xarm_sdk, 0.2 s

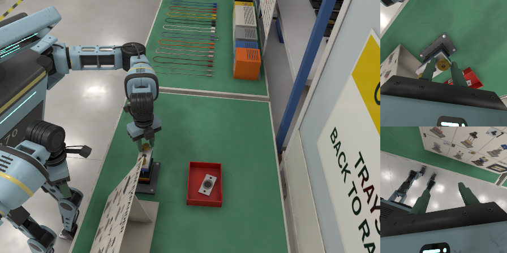R 375 -123 241, -1 0 -100, 68 -73 -1, 70. L 498 165 156, 0 0 -100, 60 80 0, 37. Base. Camera 878 -524 1041, -21 68 -71, 94 33 4
right.set_servo_cartesian([375.1, -123.4, 240.7, -179.6, 0.2, 43.1])
right.set_gripper_position(541)
left.set_servo_cartesian([498.2, 165.1, 156.2, -179.9, 0.1, 142.8])
left.set_gripper_position(288)
base.move(0.0, 0.0, 0.0)

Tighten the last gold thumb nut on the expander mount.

right.set_servo_cartesian([375.3, -123.4, 240.5, -179.6, 0.2, 43.1])
left.set_servo_cartesian([498.3, 165.0, 156.4, -179.7, -0.2, 172.6])
base.move(-0.1, 0.0, 0.0)
